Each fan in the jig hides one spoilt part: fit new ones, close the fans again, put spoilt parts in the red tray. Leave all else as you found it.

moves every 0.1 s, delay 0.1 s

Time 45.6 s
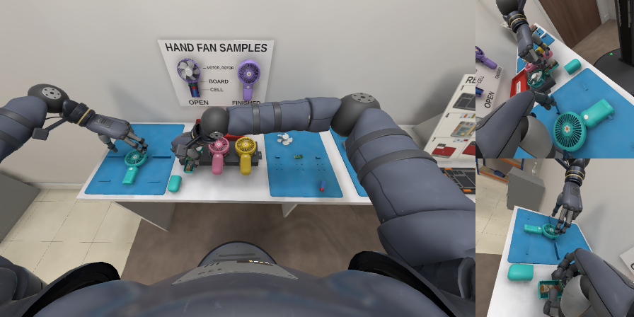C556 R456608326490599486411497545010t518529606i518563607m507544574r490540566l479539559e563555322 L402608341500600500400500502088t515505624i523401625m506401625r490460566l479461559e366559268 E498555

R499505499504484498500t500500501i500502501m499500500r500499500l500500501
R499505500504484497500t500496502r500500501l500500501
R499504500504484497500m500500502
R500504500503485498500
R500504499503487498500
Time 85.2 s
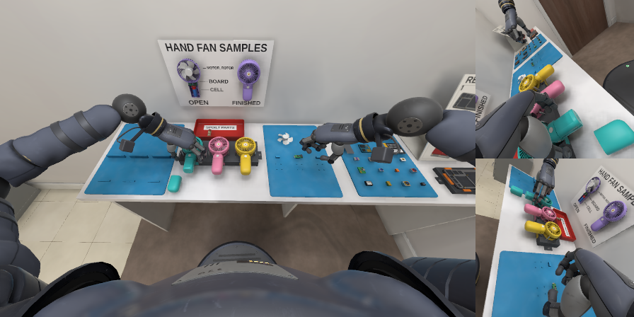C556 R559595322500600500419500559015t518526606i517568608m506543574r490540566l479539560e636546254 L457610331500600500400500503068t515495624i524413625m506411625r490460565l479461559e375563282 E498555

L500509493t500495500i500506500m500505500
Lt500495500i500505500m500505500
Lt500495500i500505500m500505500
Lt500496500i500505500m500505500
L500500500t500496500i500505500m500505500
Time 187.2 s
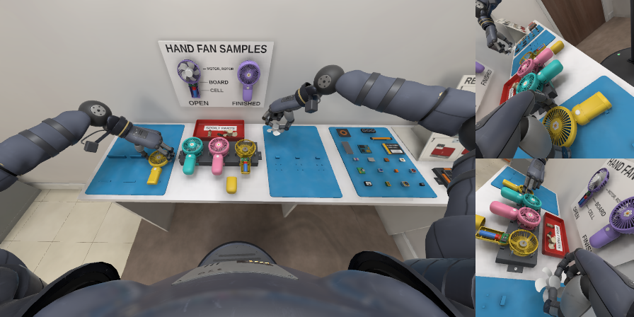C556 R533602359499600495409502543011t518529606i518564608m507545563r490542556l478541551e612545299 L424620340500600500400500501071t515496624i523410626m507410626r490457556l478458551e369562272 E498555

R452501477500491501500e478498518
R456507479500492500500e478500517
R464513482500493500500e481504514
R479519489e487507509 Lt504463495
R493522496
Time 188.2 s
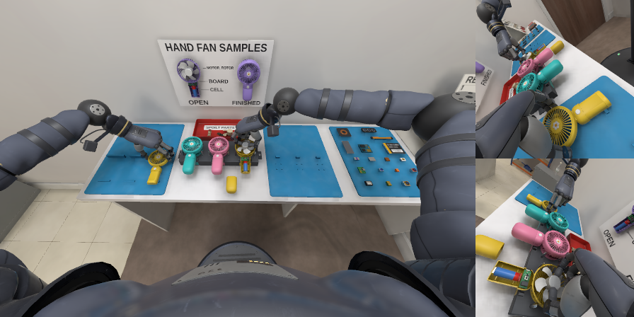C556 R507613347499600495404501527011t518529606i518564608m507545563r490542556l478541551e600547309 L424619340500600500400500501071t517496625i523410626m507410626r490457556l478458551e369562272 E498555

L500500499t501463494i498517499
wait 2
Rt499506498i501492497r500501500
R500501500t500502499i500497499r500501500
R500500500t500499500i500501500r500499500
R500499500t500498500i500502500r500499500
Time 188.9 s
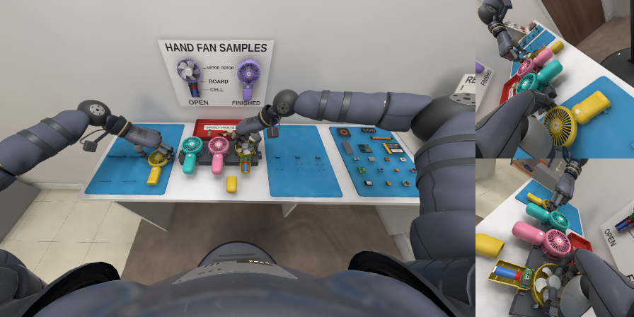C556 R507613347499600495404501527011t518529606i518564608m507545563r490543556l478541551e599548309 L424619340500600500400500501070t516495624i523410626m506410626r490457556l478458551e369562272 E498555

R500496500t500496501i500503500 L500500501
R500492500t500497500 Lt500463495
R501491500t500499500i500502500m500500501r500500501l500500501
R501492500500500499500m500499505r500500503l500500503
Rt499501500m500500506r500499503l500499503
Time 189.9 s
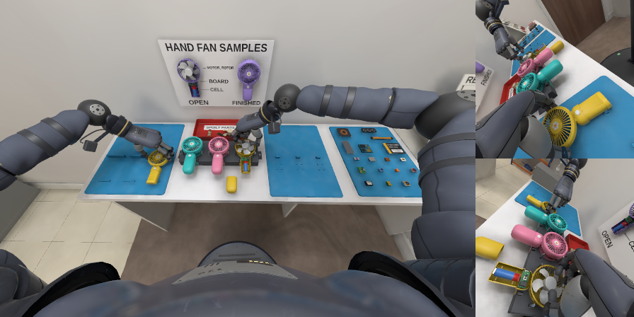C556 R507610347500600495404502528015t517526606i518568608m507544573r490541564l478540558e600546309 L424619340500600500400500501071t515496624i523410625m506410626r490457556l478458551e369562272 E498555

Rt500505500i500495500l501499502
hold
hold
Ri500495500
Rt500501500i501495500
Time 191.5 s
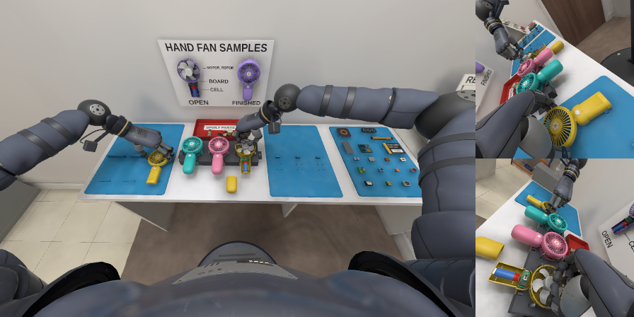C556 R507610347500600495404502528000t518537605i519554607m506543573r490540566l479539559e600546309 L424619340500600500400500501071t515496624i523410625m506410626r490457556l478458551e369562272 E498555

R500511500
R500512499r500500501
R500513499i499502502
R500517499i499503502
R500519499t500499501i499502502
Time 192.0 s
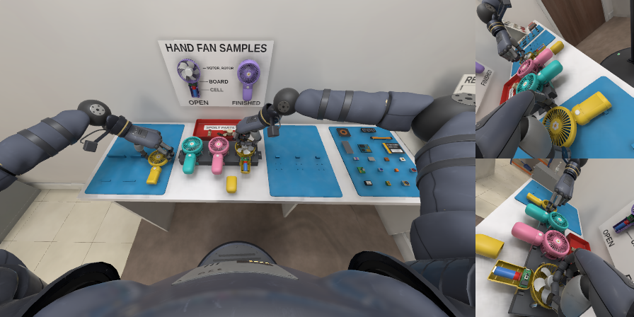C556 R507612348499600496404501528000t518538605i519554606m507543574r490540566l479539560e600548310 L424619340500600501400500501071t515496624i523410625m506410626r490457556l478458551e369562273 E498555

Rt501503500i500499501m500500499r500500498l500500498
Rt501507499i501496500m500500497r500500497l501500497
Rt501508498i501495499
Ri500496500m500500497r500500497l501501497
R502513498t501504500i500499501l500500499e498502501 L500495501
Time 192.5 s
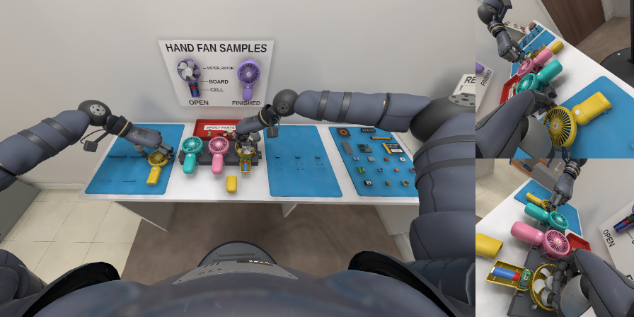C556 R507613348499600496404500528000t518540602i520552603m507543572r490540564l479539557e600549310 L424619340500600501400500501071t514496624i523410625m506410626r490457556l478458551e369562273 E498555

R502508498t500497503i499506504m500500501r500500501l500500501e500498500 L500486501
R502504499t500490505i498514505 L501474502
R502501499t499488503i497516505m500500504l500500503 L504462502
R502500499t500485504i497517505r500500502 L515460502
R501500499t499486503i497513503 L532470503
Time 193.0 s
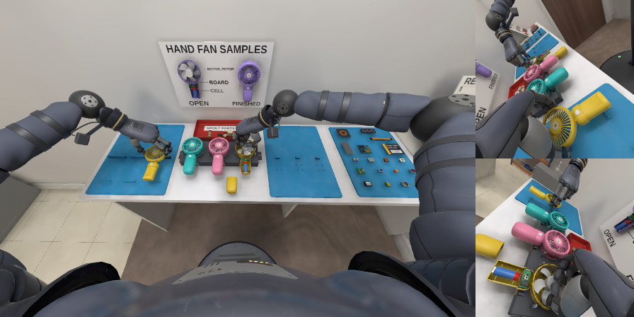C556 R507613347500600495404501527006t517532605i518562606m507543573r490540564l479539558e600548309 L425607340500600501400500501071t514496624i523410625m506410626r490457556l478458551e369558273 E498555

R500494500t500490502i498511502r500500502 L545484504
R500484501t500498500i499503500 L551494505
R505472498500501500500t500503500i500497500 L553498505
R514464493500503500500t500504499i501495499 L553499504e520502529
R527468487501505500500e527481479 L553499503e522501529
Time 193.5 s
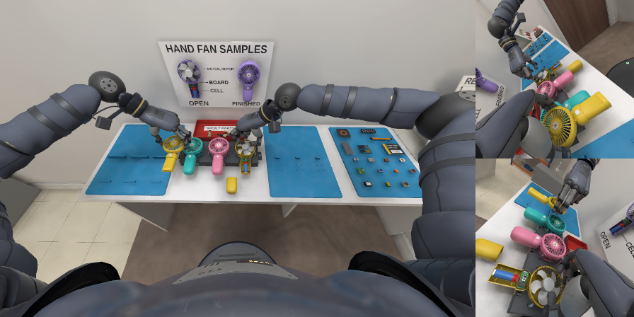C556 R508607347500600495404502528020t517523607i517572608m507543574r490540566l479539559e601545308 L447601342499600500400499501071t514496624i523410625m506410626r490457556l478458551e376560284 E498555

R541482481501508500500i500498500e537487468 L553499504501500500500e525501529
R549493477501510500500e541495460 L554499504
R551498476501510500500e543501453 L554499504
R551498476501510500500e539503449 L553499504
R550498476501510499500 L552499504
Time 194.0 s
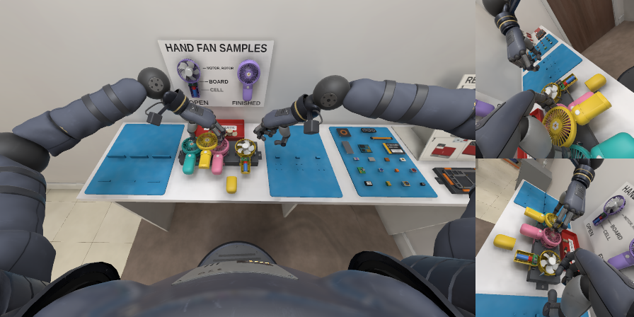C556 R529597337499600497409501542015t517526606i517568608m507543574r490540566l479539559e620540290 L476600344499600500400499501071t514496624i523410625m506410626r490457556l478458551e390560300 E498555

R549498476501510499500 L552500504
R548498478501509499500 L553500504501500500500
R540498481501507499500 L544507503
R529499486500506500500 L528517502e522505509
R516499492500504500500 L513522502
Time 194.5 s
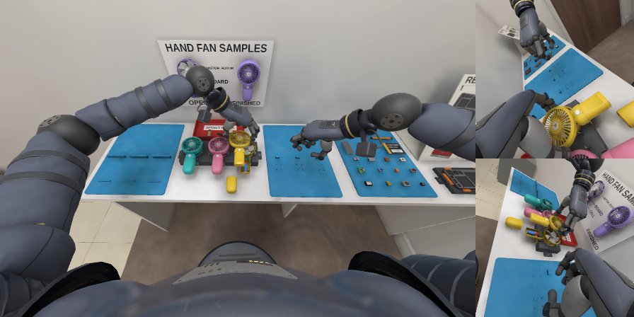C556 R555596324500600500418500558015t517525606i517568608m507543574r490540566l479539559e635545257 L504601346498600501400498502071t514496624i523410625m506410626r490457556l478458551e412561313 E498555

R506499497 L503518501
L500513500
L499510500
L500506500
L500503500t503463495
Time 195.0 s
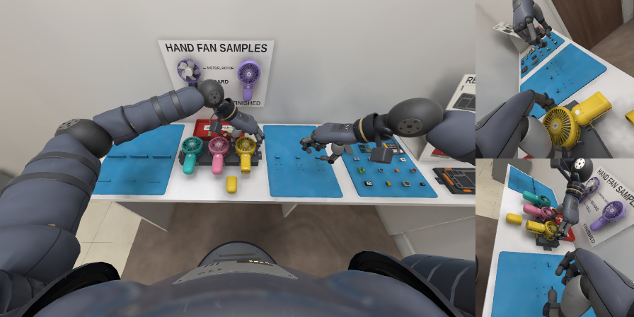C556 R559595322500600500420500560015t517525606i517568608m507543574r490540566l479539559e636545254 L507609346499600501400499501071t514496624i523410625m506410626r490457556l478458551e413564312 E498555

hold
hold
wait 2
R500501501
hold
hold
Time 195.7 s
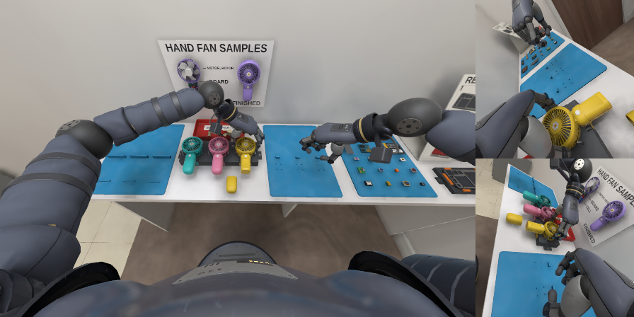C556 R559596323500600500420500560015t517525606i517568608m507543574r490540566l479539559e636545254 L507609346499600502400499501071t515496624i523411625m506410626r490457556l478458551e413564312 E498555

hold
Lt501481499i499508500m500509499
L499503500t501500500i500501500m500501500
Lt500502500i500499500m500499500
L499502498t500502500i500497500m500497500
L499500492t500501500m500498500
L499497483499501500500
L498497474i500501500
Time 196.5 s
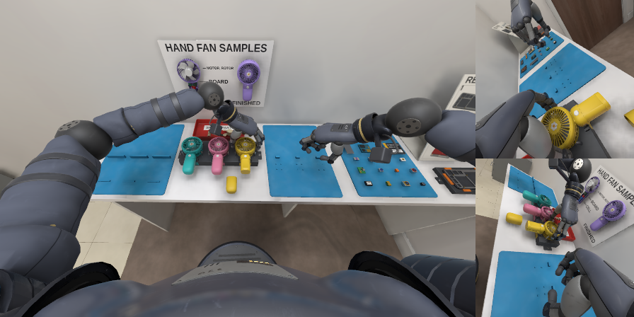C556 R559596323500600500420500560015t517525606i517568608m507543574r490540566l479539559e636545254 L507610345499600501400499501077t515499624i523408625m506407625r490457556l478458551e412565312 E498555

L499499468t500501500m500501500r500501502l500501501
L500501472t501500500r500502504l500501504
L500502481t500499500r500501503l500501503e493498497
L500501491r500501506l501501505
L500500497i501500500
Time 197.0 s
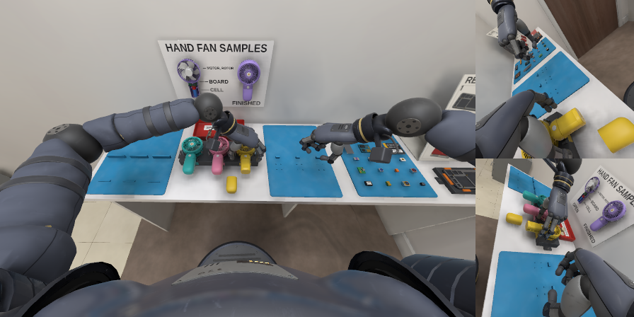C556 R559596323500600500420500560015t517525606i517568608m507543574r490540566l479539559e636545254 L506610331499600501400499502076t515499624i523408625m506408625r490459559l478459554e407565310 E498555

Lr500500504l500500503
Lr500500502l500500502
L500500499t500495500i500504500m500504500r500501503l501501503
L500504496t500494500i500505500m500505500l501501502
L500508493t500494500i500505500m500505500
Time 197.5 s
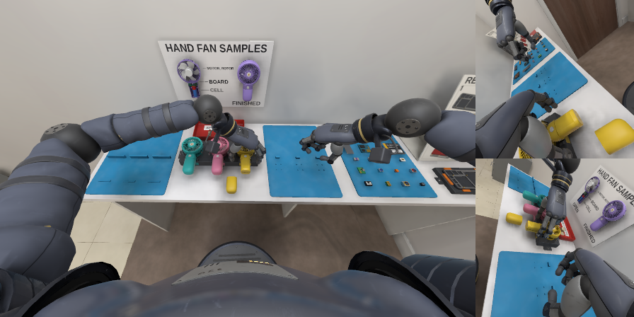C556 R559596323500600500420500560015t517525606i517568608m507543574r490540566l479539559e636545254 L506610331499600501400499502071t515496624i524410625m506410625r490460565l479461559e407565309 E498555

L500510492t500495500i500505500m500505500
L500508494t500495500i500505500m500505500
L500505496t500495500i500505500m500505500
Lt500495500i500505500m500505500
Lt500496500i500505500m500505500
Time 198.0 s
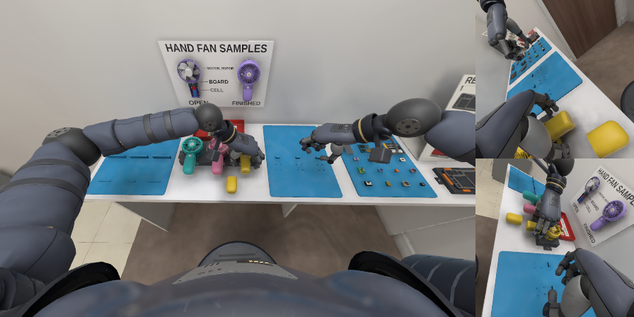C556 R559596323500600500420500560015t517525606i517568608m507543574r490540566l479539559e636545254 L506614327499600500400499502056t515489624i524418625m506418625r490460566l479461559e406567309 E498555

Lt500496500i500505500m500505500
Lt500496500i500505500m500505500
Lt500496500i500505500m500505500
Lt500496500i500505500m500505500
Lt500496500i500505500m500505500
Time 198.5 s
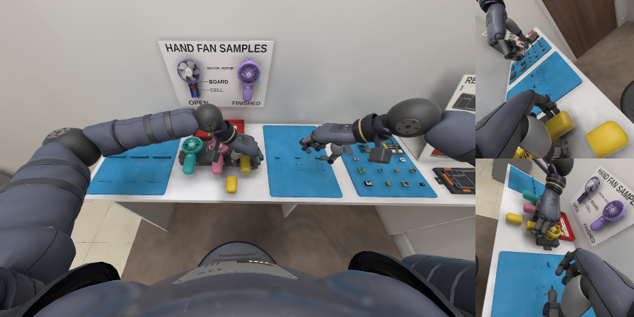C556 R559596323500600500420500560015t517525606i517568608m507543574r490540566l479539559e636545254 L506614327499600501400499502043t515483624i524425625m506425626r490460566l479461559e406567309 E498555

Lt500496500i500505500m500505500
Lt500496500i500505500m500505500
Lt500496500i500501500m500506500
Lt500496500m500500499
Lt500496500
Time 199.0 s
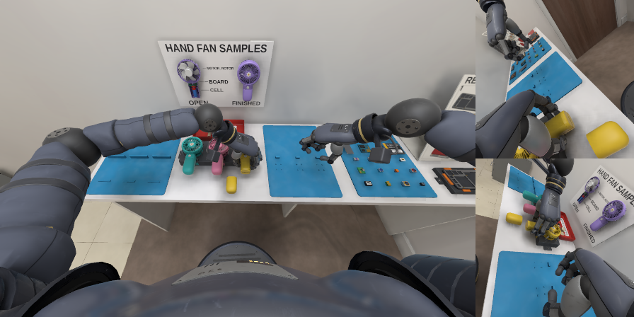C556 R559596323500600500420500560015t517525606i517568608m507543574r490540566l479539559e636545254 L506614327499600501400499502032t515478624i524431626m506431626r490460566l479461559e406567309 E498555

Li500504499m500504498
R499500500 L499500500t501492498i499507498m500509498r500499498l500500498
R500500500 Lt501486496i499511498m500512497r500500497l501500497
Lt501485496
Lt501484496r500500497l501499497
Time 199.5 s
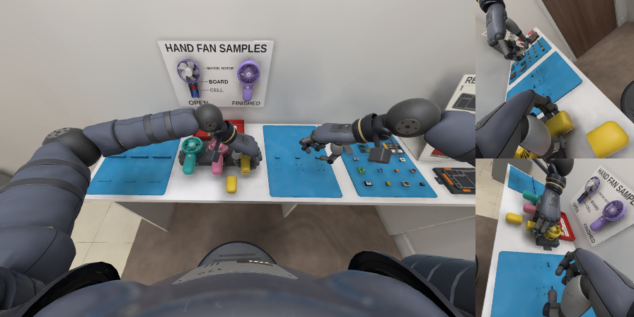C556 R558596323500600500420500560015t517525606i517568608m507543574r490540566l479539559e636545254 L506614327499600501400499502029t515475624i524432625m507432625r490460564l479461558e406567309 E498555

Lr500500497
R499500500 Ll500500498
Lt501488497i499507498m499508498l500500499
Lt500496499i500502499m500503499r500500501
L499501500t500501500i500499500m500499500l500500501
Lt500502500i500498500m500498500
L499498500t500503500i500497500m500497500
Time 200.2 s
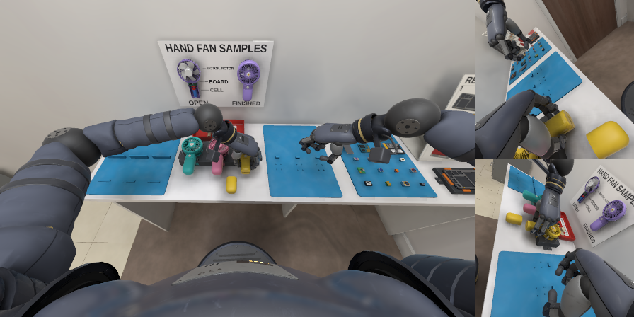C556 R558596323500600500420500560015t517525606i517568608m507543574r490540566l479539559e636545255 L506614328499600501400499502031t515476624i524430626m507430626r490460562l479460555e406567309 E498555

L499489500t500503500
L500479503t500501500i500498500m500498500
L501474517i500498500r500500501l501500501
L501476530r500500502l500500502
R501500500 L501489529t500501500i499500500
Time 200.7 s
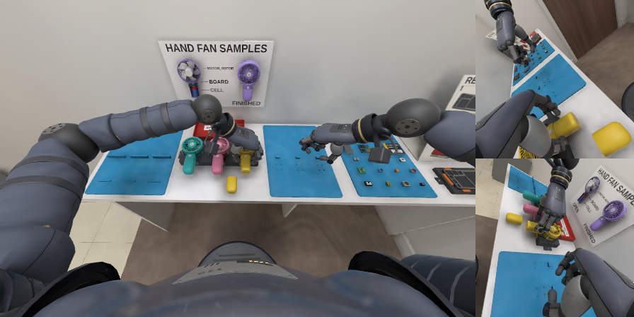C556 R559596323500600500420500560015t517525606i517568608m507543574r490540566l479539559e636545255 L506607331499600501400499502036t515479624i524427626m507427626r490460562l479461556e407564310 E498555

L500505521t500501500r500500502l500500502
L500512510r500500502
L500513503l500500502
L499514500500500500500
L498518500l501500501e500505499
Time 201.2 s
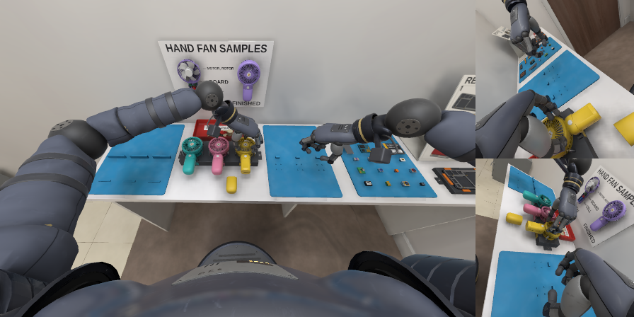C556 R559596323500600500420500560015t517525606i517568608m507543574r490540566l479539559e636545255 L507606340500600501400500502037t515480624i523427626m507429624r490460565l478461559e411564312 E498555

L498519501
Lm500497502
Lt501496500i500503499m500500501
Lt501489499i500506499m500503500r500499498l500500498
L497516501t501486498i500507499m499505499r500500498
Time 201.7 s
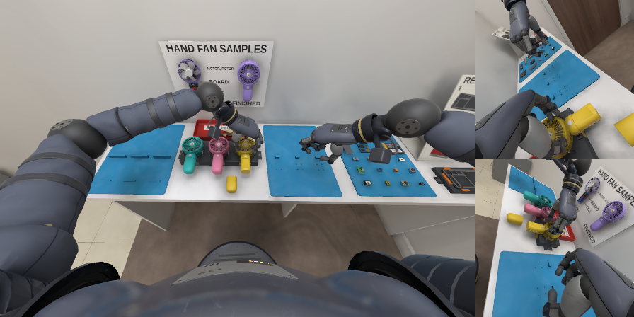C555 R559596323500600500420500560015t517525606i517568608m507543574r490540566l479539559e636545255 L507606341500600502400500502036t515480624i523429625m507429624r490460566l479461559e411563313 E498555

L498507501t501491499i500501500m499502500
L497498498t500499500i500493500m500496501r500500501l500500501
R500500502 L493493484t500507501i500489501m500490502r500500502
L486490467t500510501
L481493455l500500501
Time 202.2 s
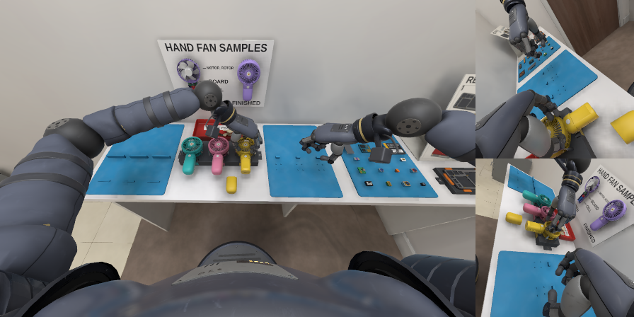C556 R558596323500600500420500560015t517525606i517568608m507543574r490540566l479539559e636545254 L504604335499600500400499502040t515480624i524424625m506425625r490460565l479461559e405562309 E498555

L479498451e468497482
L479506455
R500501501 L482512461
L490517475499500500500
L496518489
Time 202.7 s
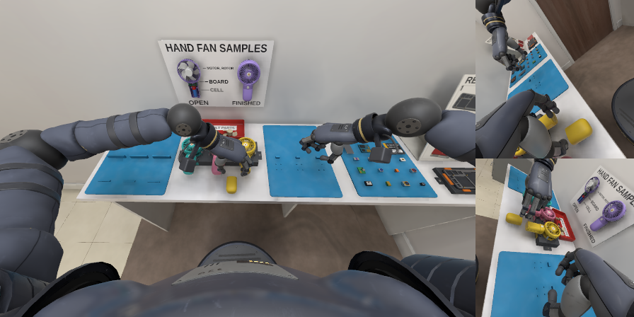C556 R558596323500600500420500560015t517525606i517568608m507543574r490540566l479539559e636545255 L494607312500600501400500502047t515484624i524422626m506422625r490460566l479461560e392564300 E498555

L499512497
hold
hold
R500500499
L500501500
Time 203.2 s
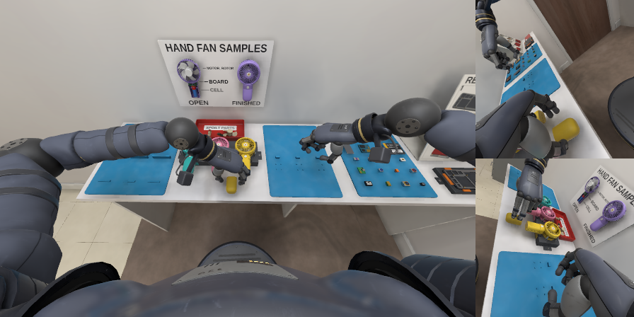C556 R558596323500600500420500560015t517525606i517568608m507543574r490540566l479539559e636545254 L494611311500600500400500502047t515484624i524422626m506422625r490460566l479461560e392565300 E498555

L500506501500499500500
L500512501500498500500
L500518500500498500500
L500520500
L500518500500499500500
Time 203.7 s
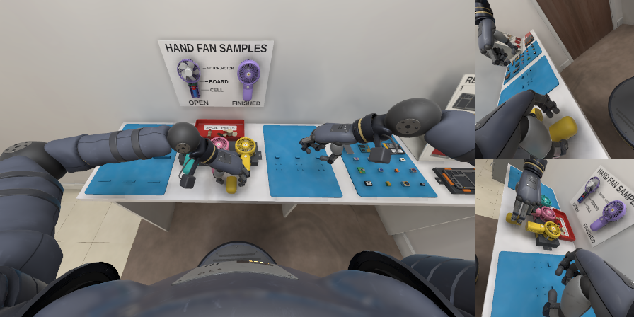C556 R558596323500600500420500560015t517525606i517568608m507543574r490540566l479539559e636545254 L494615311500600500400500500047t515484624i524422626m506422625r490460566l479461560e392568299 E498555

L500513500
L500507499
hold
L500500500
hold
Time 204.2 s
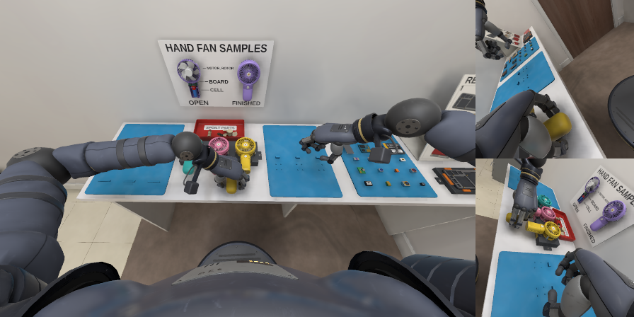C556 R559596323500600500420500560015t517525606i517568608m507543574r490540566l479539559e636545254 L494621311500600500400500499047t515484624i524422626m506422625r490460566l479461560e392571298 E498555

Lt500495500i500505500m500504500
Lm500505500
Lt500495500i500505500m500505500
Lt500496500i500506500m500505500
Lt500496500i500505500m500505500
Lt500500501i500506500m500505500
